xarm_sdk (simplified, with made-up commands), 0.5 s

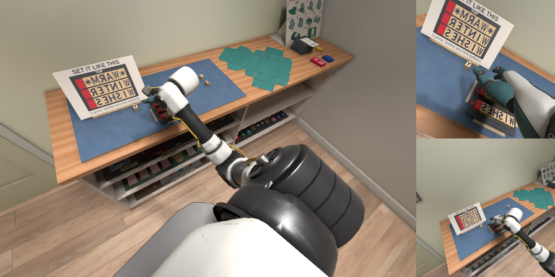R 518 -297 66, 6 19 -98, 96 -26 0, 36, tips 70 83 90, 22 136 105, 3 132 120, -16 105 121, -36 73 105. Base. Head -47 52. Camera 90 -59 567, 34 -45 -83, -73 -68 7
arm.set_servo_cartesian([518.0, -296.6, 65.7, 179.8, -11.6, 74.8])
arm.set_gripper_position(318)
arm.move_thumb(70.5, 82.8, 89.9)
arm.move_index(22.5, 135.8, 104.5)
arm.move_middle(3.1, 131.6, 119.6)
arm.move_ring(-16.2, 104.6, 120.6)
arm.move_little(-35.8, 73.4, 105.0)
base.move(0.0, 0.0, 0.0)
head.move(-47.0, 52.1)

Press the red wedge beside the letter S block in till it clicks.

arm.set_servo_cartesian([517.9, -296.5, 65.7, 179.8, -11.6, 74.8])
arm.set_gripper_position(0)
arm.move_thumb(49.1, 73.6, 88.7)
arm.move_index(15.7, 69.7, 129.1)
arm.move_middle(4.4, 57.4, 108.9)
arm.move_ring(-13.7, 69.8, 115.6)
arm.move_little(-34.4, 79.6, 104.9)
